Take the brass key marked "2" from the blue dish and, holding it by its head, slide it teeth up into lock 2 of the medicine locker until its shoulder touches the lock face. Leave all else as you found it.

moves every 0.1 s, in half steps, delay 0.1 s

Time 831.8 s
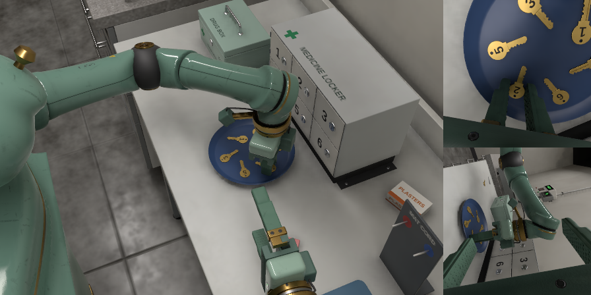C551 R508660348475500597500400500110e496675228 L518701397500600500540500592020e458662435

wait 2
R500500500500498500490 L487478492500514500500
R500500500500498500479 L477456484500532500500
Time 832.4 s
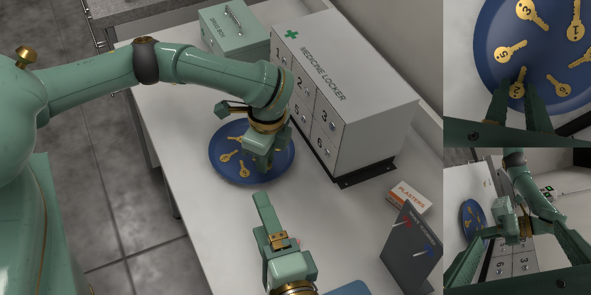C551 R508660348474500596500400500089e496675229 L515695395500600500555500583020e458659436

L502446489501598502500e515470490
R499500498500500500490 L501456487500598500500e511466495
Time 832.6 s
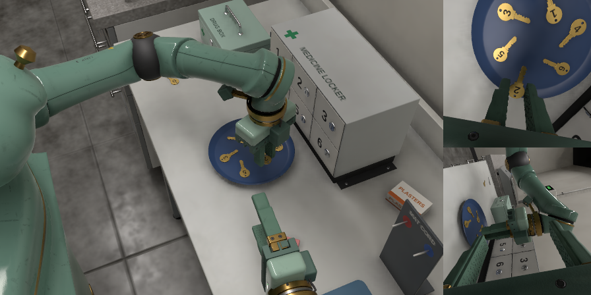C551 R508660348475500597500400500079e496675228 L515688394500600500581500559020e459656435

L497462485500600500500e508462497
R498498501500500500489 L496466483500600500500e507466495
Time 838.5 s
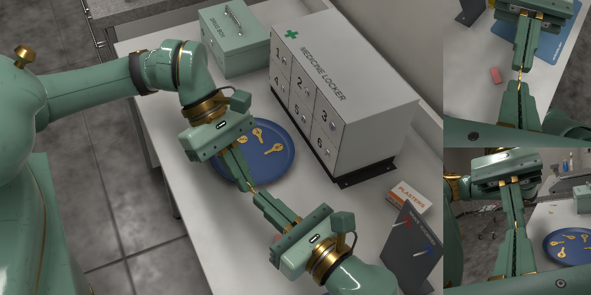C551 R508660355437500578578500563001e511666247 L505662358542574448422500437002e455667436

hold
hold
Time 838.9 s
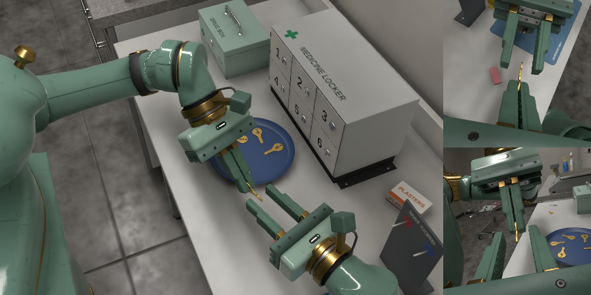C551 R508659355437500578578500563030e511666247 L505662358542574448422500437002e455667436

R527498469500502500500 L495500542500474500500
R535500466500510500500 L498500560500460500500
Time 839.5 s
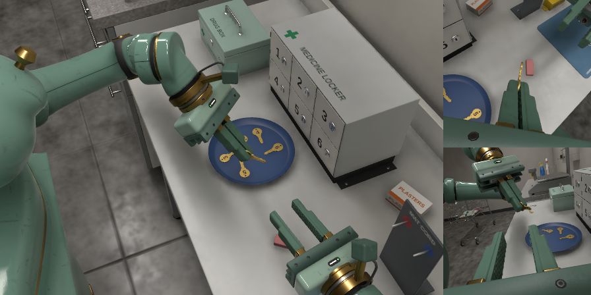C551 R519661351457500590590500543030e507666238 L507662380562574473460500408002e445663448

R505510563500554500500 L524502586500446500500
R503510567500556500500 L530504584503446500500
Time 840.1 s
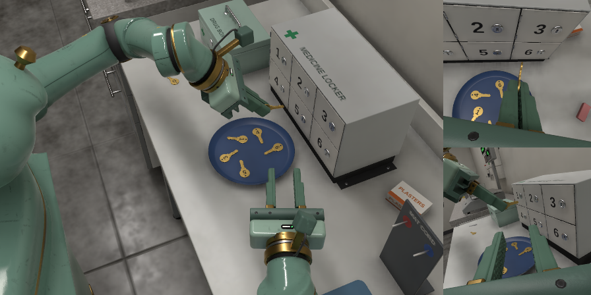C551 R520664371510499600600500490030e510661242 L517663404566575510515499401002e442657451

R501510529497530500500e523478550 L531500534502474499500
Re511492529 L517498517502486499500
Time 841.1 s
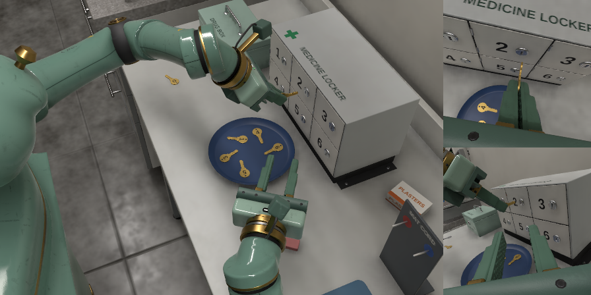C551 R521665376528500596596500472030e515655252 L525666411562575522534500406002e446656448

L512508504500498500500
L512502504
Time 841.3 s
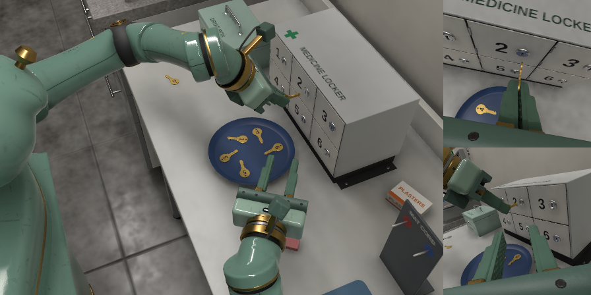C551 R520665376528500596596500472030e515655252 L526667412562575523535500406002e447657447

L507498503
hold
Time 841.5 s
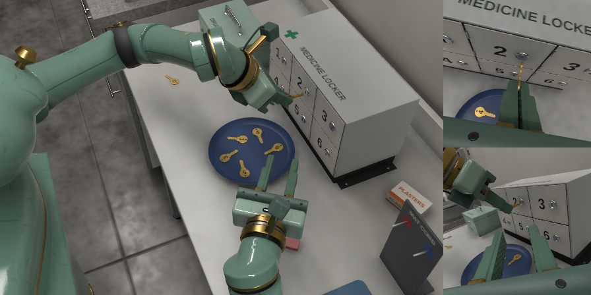C551 R521665376528500596596500472030e515655252 L527667412562575523535500406002e447657447

hold
L501496502
L502496503
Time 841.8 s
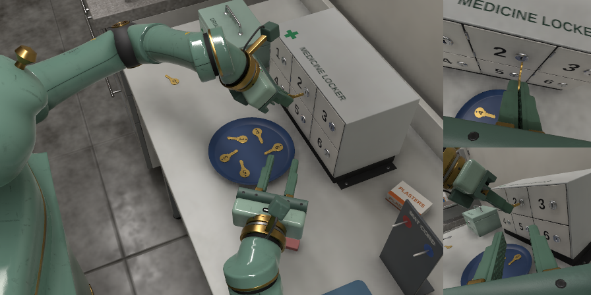C551 R520665376528500596596500472030e515655251 L527667412562575523535500406002e447657447

L505498504
L507498503
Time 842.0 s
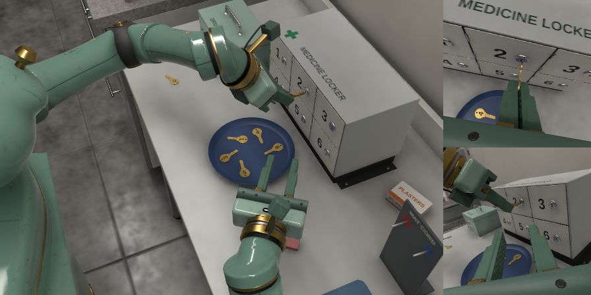C551 R521665376528500596596500472030e515655251 L528667412562575523535500406002e447657447

L510498503
L511498505
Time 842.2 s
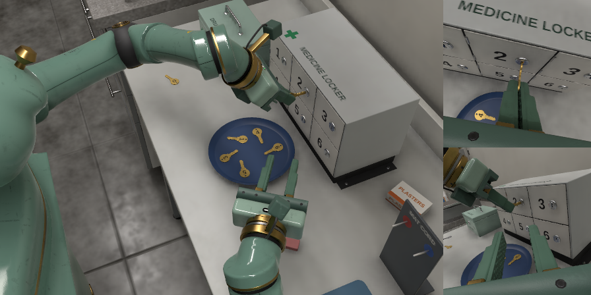C551 R520665376528500596596500472030e515655251 L528667413562575523535499406002e448657447

L513498505
L516498506
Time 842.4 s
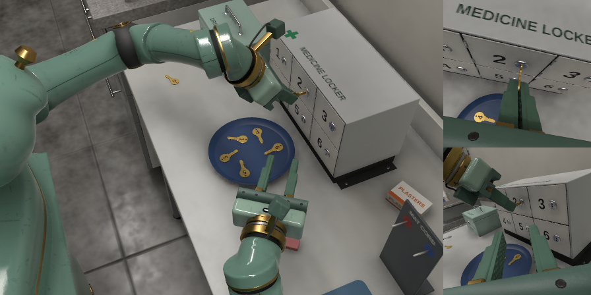C551 R520665376528500596596500472030e515655252 L530667413562575522535499406002e448657446

L519498506
R500500500 L516498506
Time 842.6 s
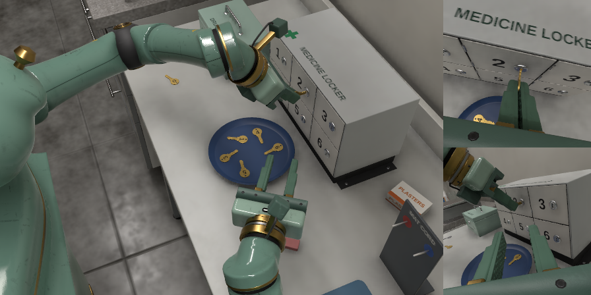C551 R520665376528500596596500472030e515655252 L531667414562576522535499406002e449657445

L515498507
L515498507
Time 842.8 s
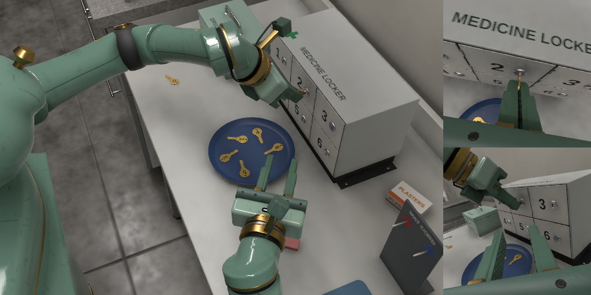C551 R520665376528499596596500472030e515655252 L532667414561576522535499406002e449657445

R500500500 L510498503
hold
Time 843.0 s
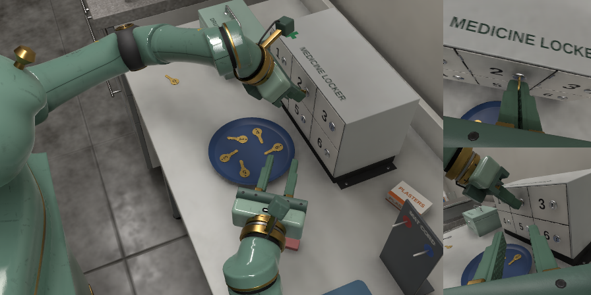C551 R520665376528500596596500472030e515655252 L533667415562576522535499406002e450657445

L508498504
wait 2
L504498502
L501498502500498497522
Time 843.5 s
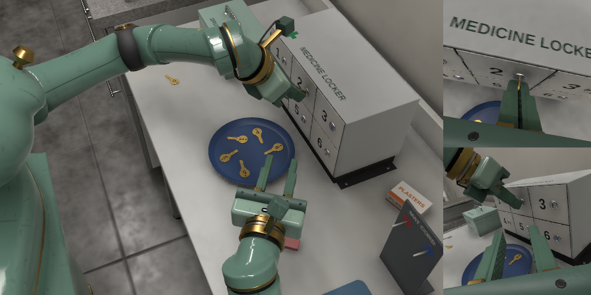C551 R520665376528499596596500472030e515655252 L533667415561576522535499406002e450657445

hold
hold
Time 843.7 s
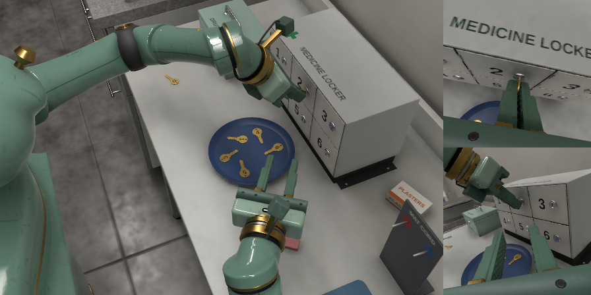C551 R521665376528500596596500472030e515655251 L534667415562575523535499406024e450657445

hold
L496498498500500500516
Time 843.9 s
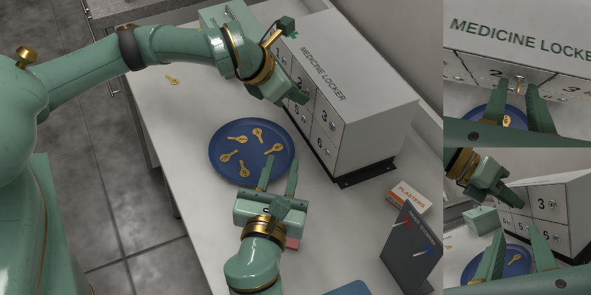C551 R521665376528500596596500472030e515655252 L534667415562575523535499406024e450657445

L485500493
L472498488500500500515
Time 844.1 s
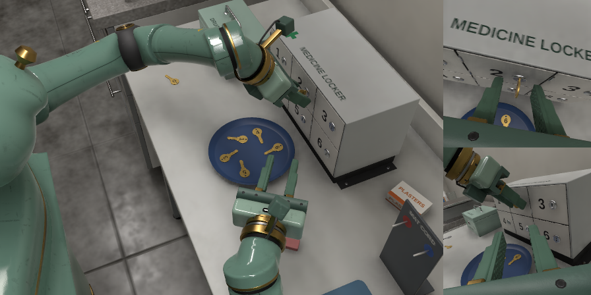C551 R520665376528500596596500472030e516655252 L533667415562575523535499407040e450657445

L451490483
L435482477500502500505
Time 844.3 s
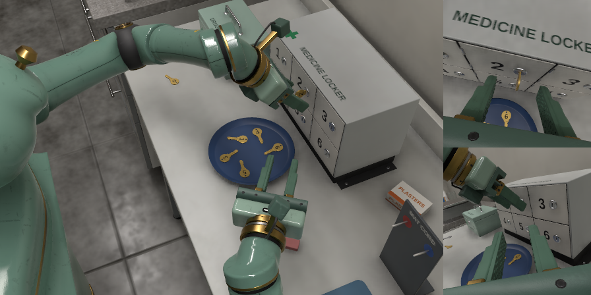C551 R520665376528500596596500472030e515655252 L531667414562575523536499407055e449657446

L433476474
L442476477
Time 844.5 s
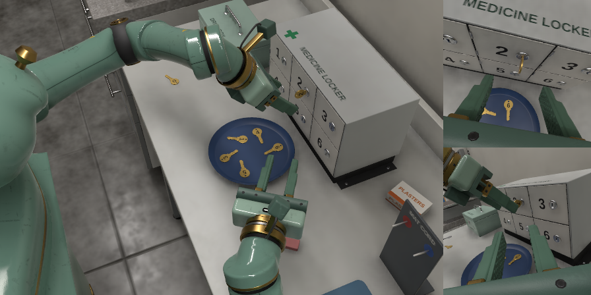C551 R520665376528500596596500472030e515655252 L524665411562575523535499406060e446655448

L466484487
hold
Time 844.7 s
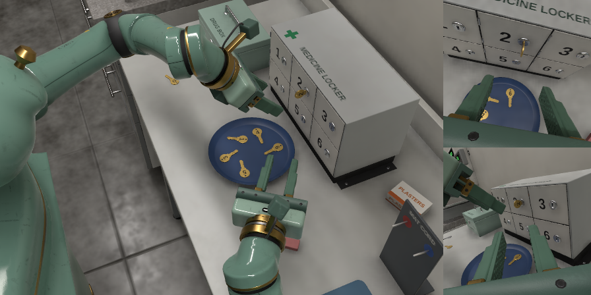C551 R520665376528500596596500472030e515655252 L517663409563575522535499406060e444652450

hold
L499498498
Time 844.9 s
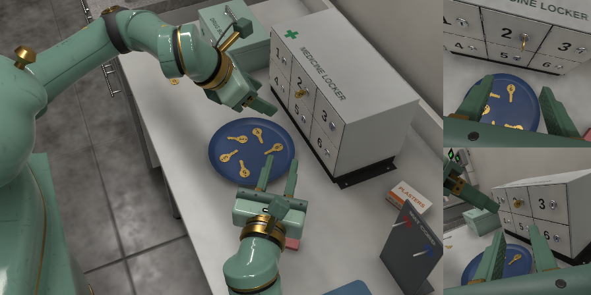C551 R520665376528500596596500472030e515655252 L516662408562575522535499406060e444650451

hold
hold
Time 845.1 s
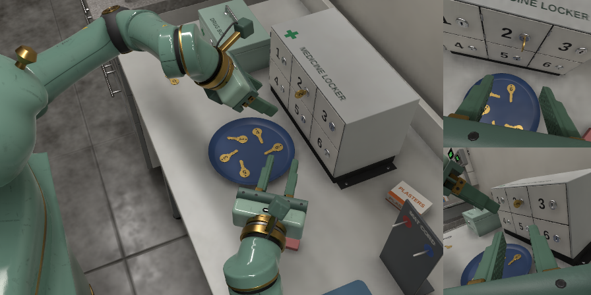C551 R520665376528500596596500472030e515655252 L516662408562575522535499406060e444650451

hold
hold
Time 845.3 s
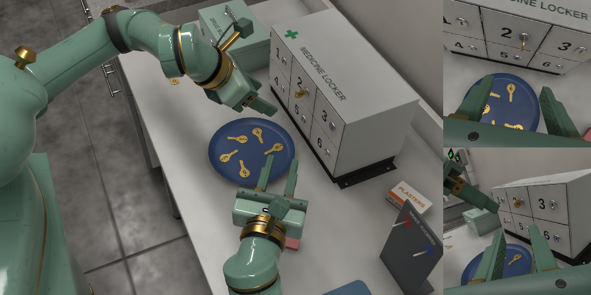C551 R520665376528500596596500472030e515655252 L516662408562575522535499406060e444650451

hold
hold
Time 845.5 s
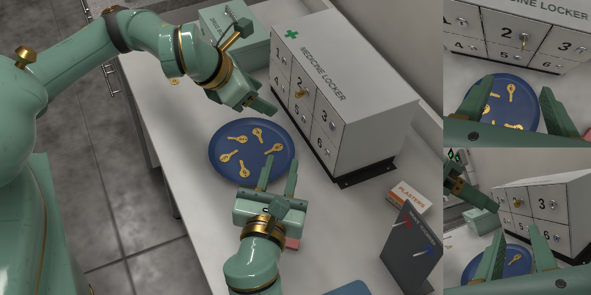C551 R520665376528500596596500472030e515655252 L516662408562575522535499406060e444650451

hold
hold
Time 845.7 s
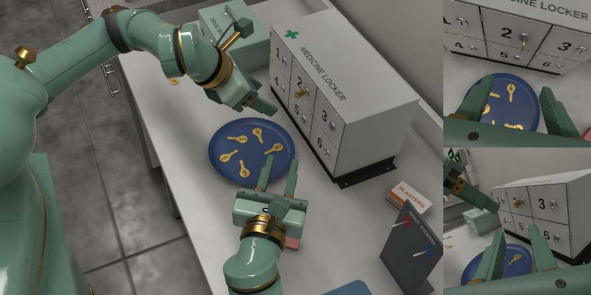C551 R520665376528500596596500472030e515655252 L516662408562575522535499406060e444650451

hold
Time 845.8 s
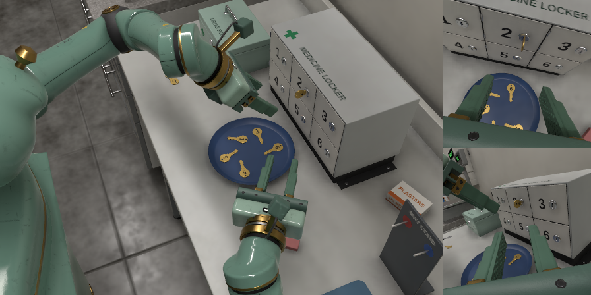C551 R520665376528500596596500472030e515655252 L516662408562575522535499406060e444650451

hold
hold
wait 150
done
